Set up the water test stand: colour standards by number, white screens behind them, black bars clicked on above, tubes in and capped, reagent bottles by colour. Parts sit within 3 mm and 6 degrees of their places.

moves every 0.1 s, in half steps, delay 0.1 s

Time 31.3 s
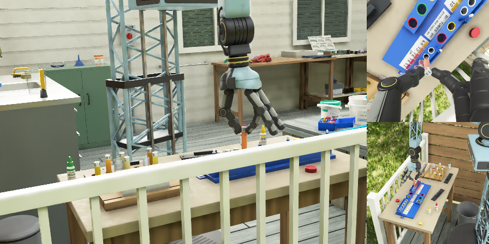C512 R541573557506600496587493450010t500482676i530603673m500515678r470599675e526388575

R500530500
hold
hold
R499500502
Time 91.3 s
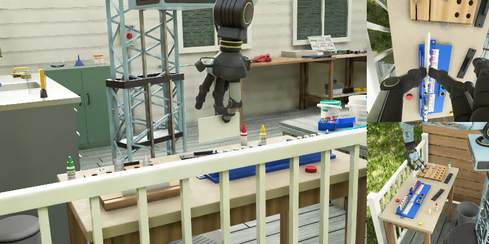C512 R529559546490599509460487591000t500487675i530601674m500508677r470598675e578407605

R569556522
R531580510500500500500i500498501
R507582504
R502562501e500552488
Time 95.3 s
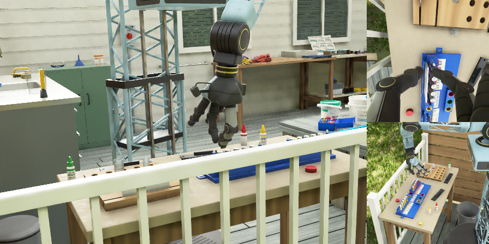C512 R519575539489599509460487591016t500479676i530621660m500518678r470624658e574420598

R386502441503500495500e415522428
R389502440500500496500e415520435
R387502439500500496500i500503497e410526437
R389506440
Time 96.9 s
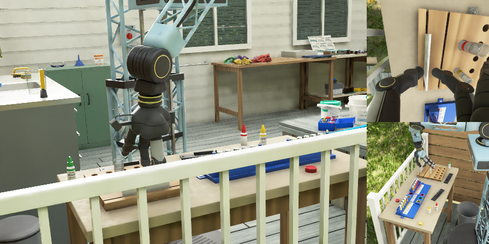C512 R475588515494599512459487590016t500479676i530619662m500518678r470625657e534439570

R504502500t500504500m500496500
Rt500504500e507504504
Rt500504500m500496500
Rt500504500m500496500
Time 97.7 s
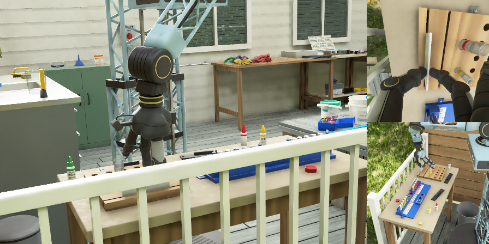C512 R475588515494599512459487590002t500486676i530619662m500511678r470625657e535440570

R503448502500488500500t500509496i500503498m500485493r500497503
R515428510500468500500t500516492i500499501m500475486r500493506
R529424518500448500500t500517491i500495504m500473485r500491508e543422522
R546432524500432500500t500518492i500491506m500473486r500492506e552422530
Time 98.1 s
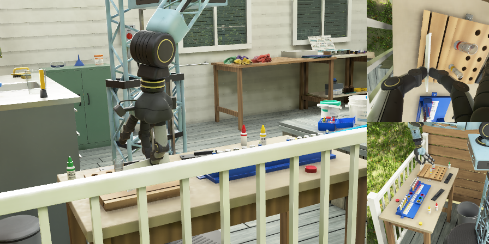C512 R477577516493599510445487583000t500488675i530619662m500509677r470621661e537431571

R556446531500426500500t500517492i500492506r500492506e553424536
R563458532502424501500i500493505r500493505
R561472534502426501500i500492505r500497502
R560480533500426500500i500494503
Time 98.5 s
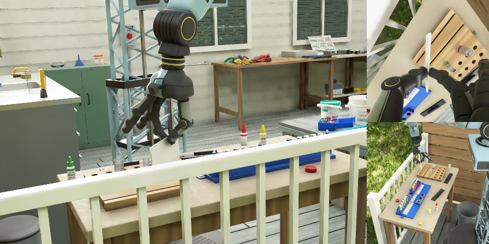C512 R489566522488599505411487544000t500489675i530610669m500509677r470608671e548415578

R556484531500426500500
R555488529502424501500i500495502e504442519
R555492529503426499500i500493504e494446513
R553494528501426498500i500492504e478444505
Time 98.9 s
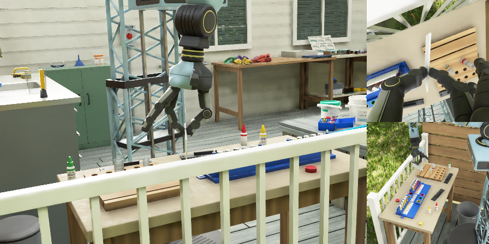C512 R500563528487599498401486491000t500488675i530603672m500509677r470605672e550402583

R550494526499426497500e459440498
R547494527499426497500
R548494525501426498500
R548494525500424500500i500498501
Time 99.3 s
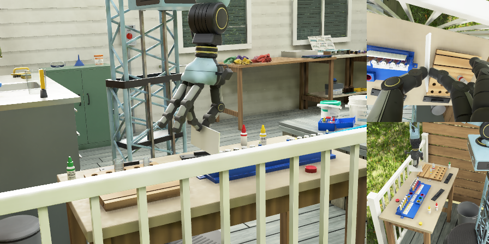C512 R511562534490599491420487442000t500488675i530596676m500509677r470605672e543390583

R546496524499424497500
R545496523499426497500
R543496522501426498500
R546496524501426498500
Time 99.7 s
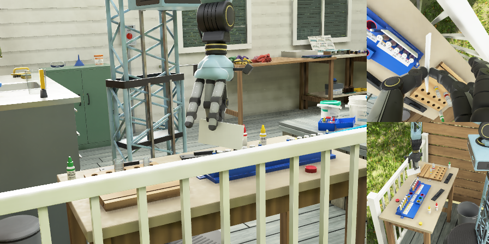C512 R520561539496599487462486409000t500488675i530595676m500509677r470605672e528382579

R547496522501426498500
R543496522502426497500
R541496521502426497500
R544494520501426498500
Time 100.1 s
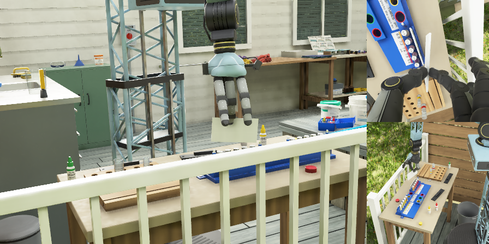C512 R530561543504599488515487402000t500488675i530594677m500509677r470605672e521380578

R546494521501426498500
R546496521501426498500
R545496519501426498500
R543496518501426498500
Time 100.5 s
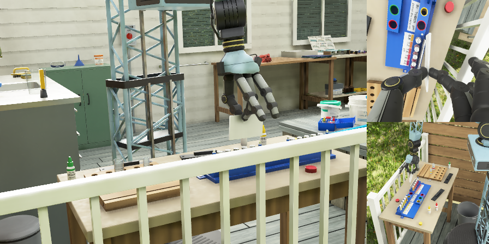C512 R540560548510599492563487424000t500488675i530594677m500509677r470605672e518379577

R547494520501426498500
R547496522501426498500
R548496521501426498500
R548496521501426498500
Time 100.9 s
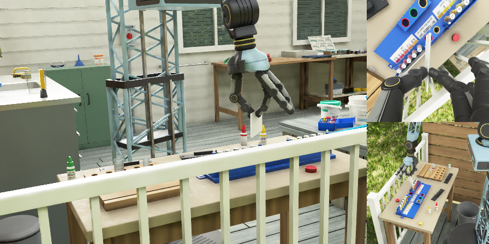C512 R550559552514599499594487467000t500488675i530594677m500509677r470605672e517379577

R550496522503426499500
R552496523503426499500e521508501
R552496523500426500500e524508503
R553496524500426500500e522510502
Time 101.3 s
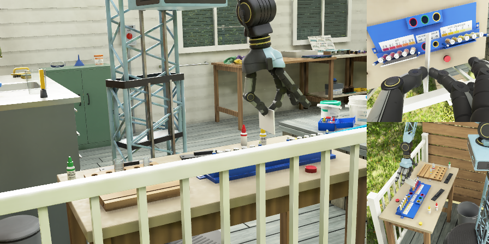C512 R560558557512599507597486521000t500488675i530594677m500509677r470605672e520381577

R553496524502426501500
R556494523502426501500
R557494526500426500500
R560494528500426500500
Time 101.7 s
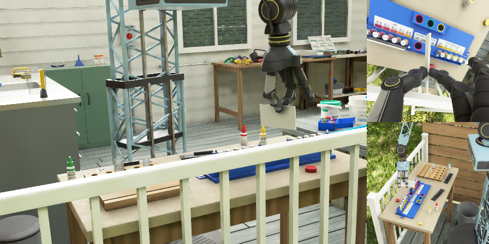C512 R572557562506599513572487568000t500488675i530594677m500509677r470605672e525383577

R562496529500426500500
R564498530502426501500
R567498532502426501500
R570504535500426500500
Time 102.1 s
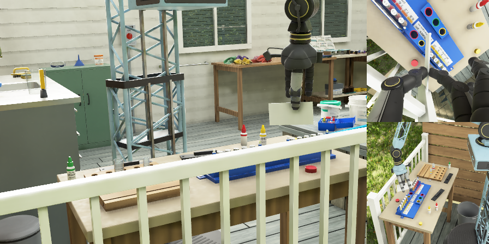C512 R584556568498599515527486595000t500488675i530594677m500509677r470605672e531386578

R572512536500428500500
R566524534499434502500
R556538528499442502500
R536558518500458500500
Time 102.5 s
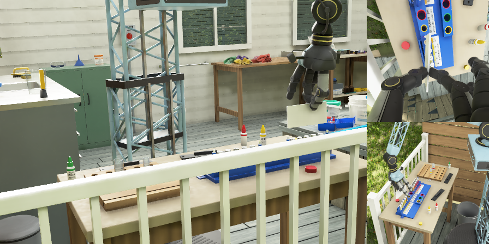C512 R598560575491599512477487596000t500488675i530594677m500509677r470605672e541393580

R517574511500472500500
R502574504498486499500
R500562500
R500534500
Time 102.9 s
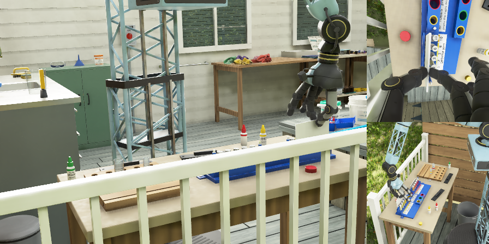C512 R602574577489599510460486591000t500488675i530594677m500509677r470605672e549406581

R500512500
hold
hold
R498506503500500496500
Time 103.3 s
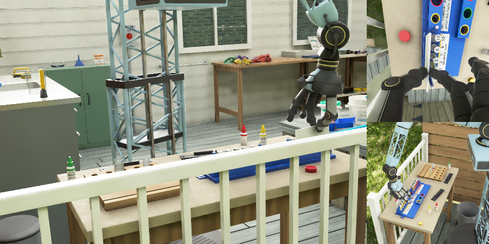C512 R602577577489599509460487591000t500488675i530594677m500509677r470605672e550410581

R496514507500502493500
R496520507499502494500
R501518503
R505512503
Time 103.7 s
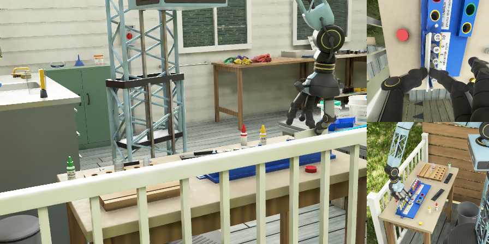C512 R601580578492599509460489591000t500489675i530594677m500509677r470605672e550410580

R505506503
R502508501503500495500
R498510499504500490500
R494512499503500492500
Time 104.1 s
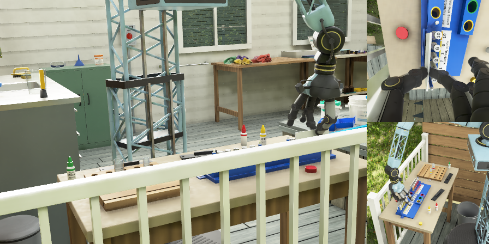C512 R602581578494599510460489591000t500489675i530594677m500510677r470605672e550412580

R491516499503500495500
hold
hold
hold
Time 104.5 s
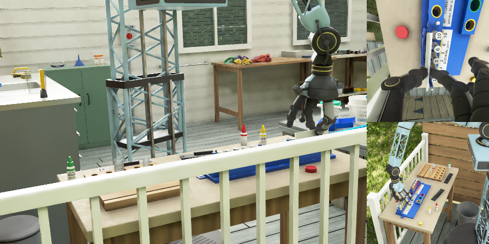C512 R602581578498599511460489591000t500489674i530594677m500510677r470605672e546412578

R499504502
R499494502
R499490497499498506500
R500486496495498511500
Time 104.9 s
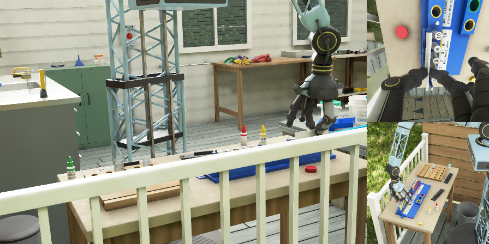C512 R601580578497599511460489591000t500489675i530594677m500510677r470605672e546412578

R501490498496498510500
hold
hold
hold
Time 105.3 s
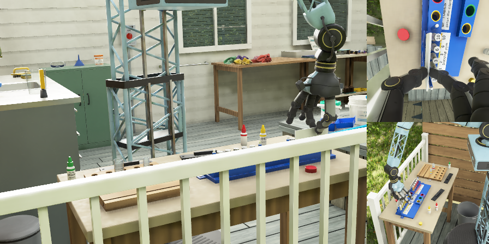C512 R601579578492599509459488591000t500489675i530594677m500510677r470605672e550410580

R503500499496500507500
R504502500494500513500
R506508501
R502514501498500503500
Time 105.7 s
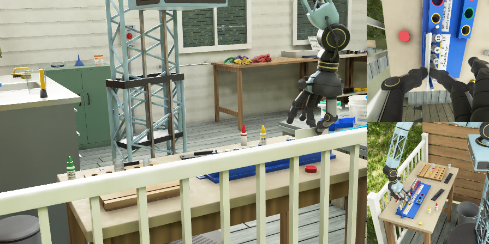C512 R602579578486599507460488591000t500489675i530594677m500510677r470605672e553410582

R502512501
R505506503
R503502502502500497500
R497504501503500492500
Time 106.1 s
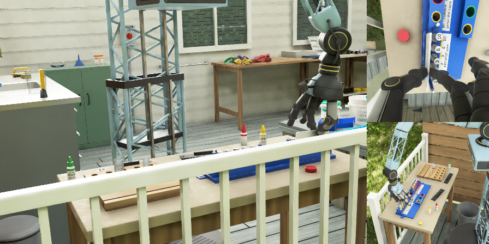C512 R603581578486599507460488591000t500489675i530594677m500510677r470605672e555413583

R492506497504500490500
R494508499
hold
hold
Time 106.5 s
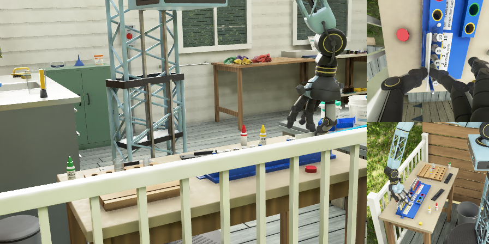C512 R602583578491599509459488591000t500489675i530594677m500510677r470605672e552413581

hold
hold
Rt500509496m500486494r500501499
R500498500t500500501m500499500r500501500
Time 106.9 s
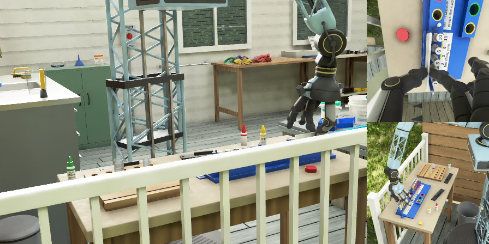C512 R602583578491599509459488591000t500489675i530594677m500510677r470605672e552413581

Rt500499500m500501500r500501500
R500496500
R499496502t500499499m500500499
Rm500500499
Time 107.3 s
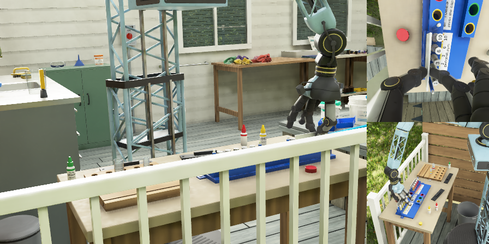C512 R602582578491599509459488591002t500487676i530594677m500512678r470606672e551413581

R500496500t500495499i500502499m500504499r500502499
R500494500t500490500i500516492m500510500r500508494
R500478500t500487500i500523487m500512500r500510493
R494462501500502500500t500487501i500522486m500513501r500515489
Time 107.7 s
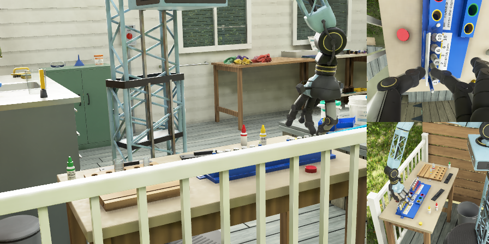C512 R601581578491599509459488591014t500481675i530603673m500518677r470608670e551412581

R477454507501512498500t500487501i500514489m500512501
R450460516501524498500t500488501i500509493m500511501r500509493
R416478525498540499500t500487500m500512500r500506495
R392496534497552498500t500487500i500505496m500512500
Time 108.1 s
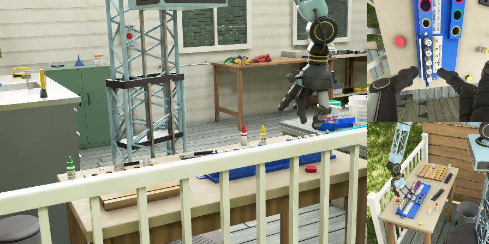C512 R595573580493599509470489595042t500467676i530621661m500532678r470622659e548403581

R381508539497562498500t500487500m500512500
R383510536497568498500t500488500m500512500
R389510534497570501500t500488500i500501499m500512500
R392510534497568501500t500487500m500512500
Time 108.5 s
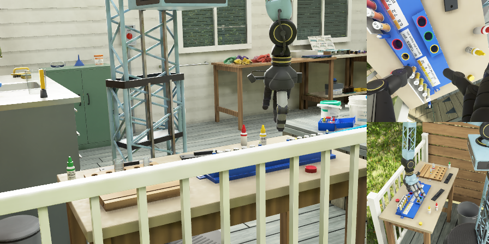C512 R571574587499600508516492598070t500453676i530623659m500546678r470624657e548393585

R396510534497568501500t500491500
R396512534496570502500
R396512534496570502500e498514492
R393512535496568502500
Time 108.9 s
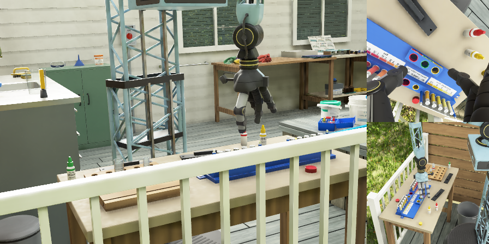C512 R549577594502600505562495578090t500443676i530623658m500556678r470625657e551391587

R386516535496568502500
R385524537496566502500
R394542538498560503500
R407556532498550503500
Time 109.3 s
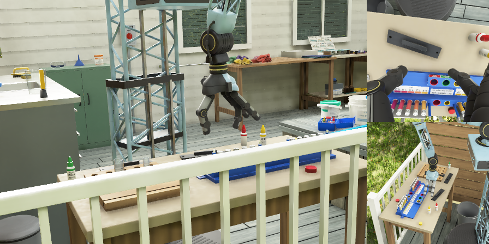C512 R526581601503600501592497540090t500442676i530623658m500556678r470625657e545398581

R440560521499534502500
R473550509499520502500
R494530501
hold
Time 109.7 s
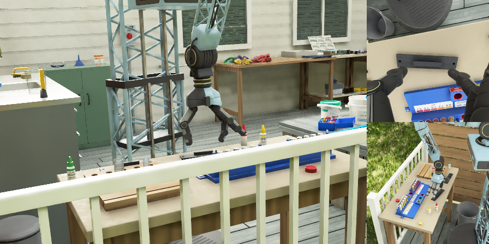C512 R515592605501600500598499518090t500442676i530623658m500556678r470625657e537413573

hold
R499500502
R501502503
R500514500
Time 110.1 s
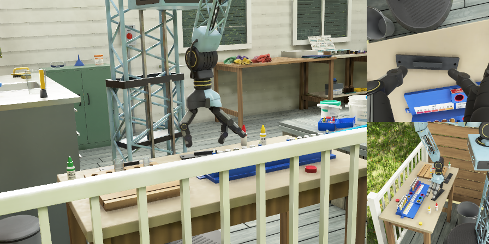C512 R515593605501600500598499518090t500442676i530623658m500556678r470625657e538415573

R498526499
R498534499
R498532499
R500524500
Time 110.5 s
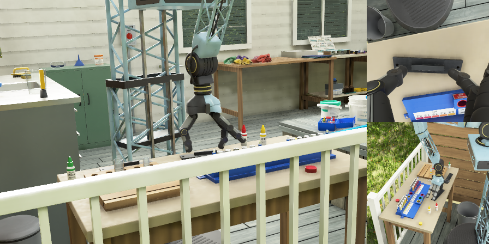C512 R515598605501600500598499519090t500442676i530623658m500556678r470625657e538420572

R500516500
hold
hold
Rt500502500m500498500
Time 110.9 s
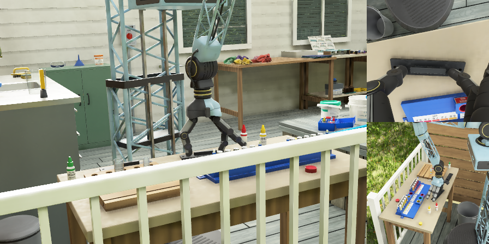C512 R515600605501600500598499519091t500442676i530623658m500556678r470625657e539423572

Rt500505500m500495500
hold
hold
Rt500505500m500495500
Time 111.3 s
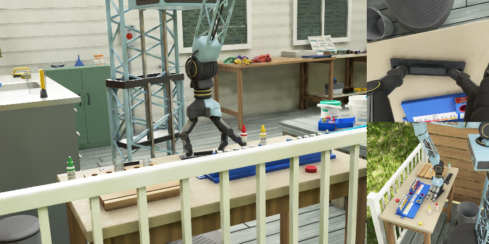C512 R515600605501600500598499519089t500443676i530623658m500555678r470625657e539423572

Rt500505500m500495500
Rt500505500m500495500
Rt500505500m500495500
Rt500505500m500495500
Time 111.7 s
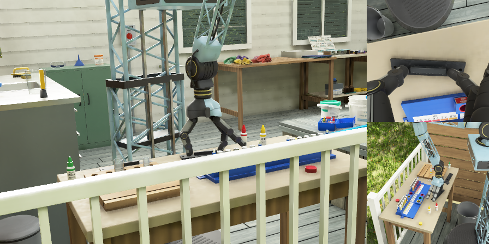C512 R515600605501600500598499518085t500445676i530623658m500553678r470625657e539423572

Rt500505500m500495500
Rt500505500m500495500
Rt500505500m500495500
Rt500505500m500495500
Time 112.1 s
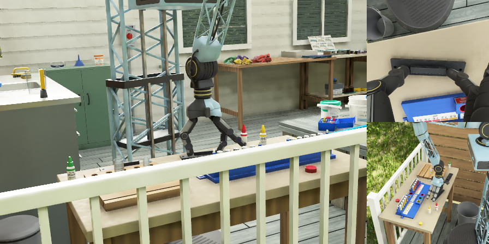C512 R515601605501600500598499518081t500447676i530623658m500551678r470625657e539423572

Rt500505500m500495500
Rt500505500m500499500
Rt500505500
Rt500505500
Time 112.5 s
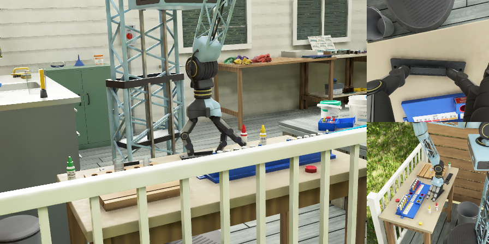C512 R515600605501600500598499518079t500449676i530623658m500551677r470625657e539423572

Rt500505500
Rt500505500
Rt500502500i500501499m500497500
Rt500505500i500499501m500492500r500498502
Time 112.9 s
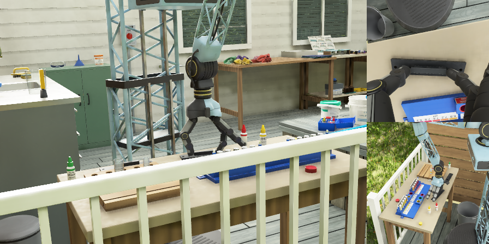C512 R514600605500600500598500518078t500450676i530623658m500551677r470625657e539423572

Rt500506500i500494505m500489500r500492506
R503500499i500491507r500492507
R507480497t500507500i500491507r500492506e489478498
R518456494501498498500t500508499i500492506r500492506
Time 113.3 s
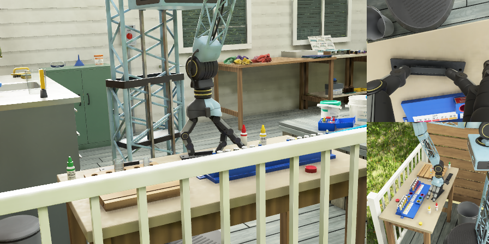C512 R515600605501600500598499519076t500450676i530616664m500549678r470618663e539423572

R551442482500496500500i500492505r500492506
R588442472500492500500i500492505r500492505
R618452463500490500500i500493504m500490499r500492505
R627460459500490500500t500506500i500493504r500495503
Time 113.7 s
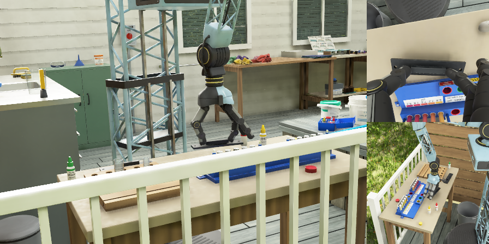C512 R528589600501600500597499522075t500451676i530607670m500550678r470608670e544410577

R630466458500488500500i500493504r500494503
R630466458500488500500
R630466458500488500500
R629466460500488500500t500507499i500498501r500495502
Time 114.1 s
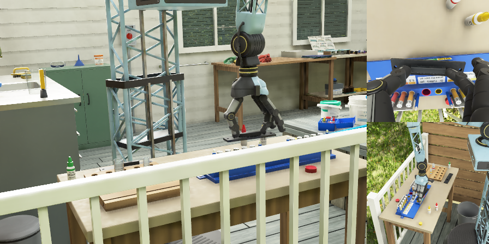C512 R555582592501600500595499530076t500451676i530600674m500549678r470601674e556398588

R628466457500488500500
R627468459500488500500r500495502
R621470460498490499500
R609476465498494499500
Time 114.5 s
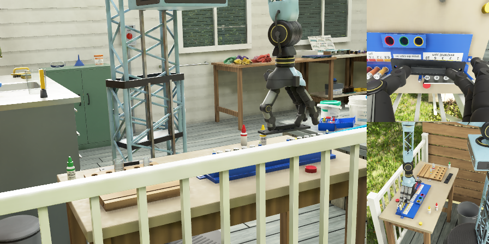C512 R581575583501600501592499539075t500451676i530599675m500549678r470596675e564392596

R577496475498496499500
R543514487
R515516495
hold
